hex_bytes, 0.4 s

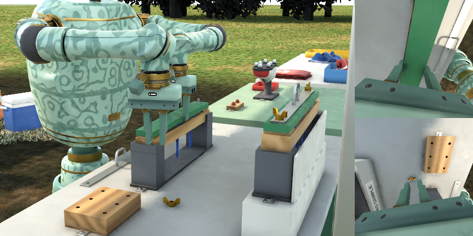R -48 299 1001, 0 100 1, -98 0 18, 20. L -4 331 1352, -1 100 0, -91 -1 42, 51. Base. Camera 486, 0 24 97, 100 0 0

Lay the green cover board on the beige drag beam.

800800800800800800D0E7F77FF80D7F88177FF6A1800800800
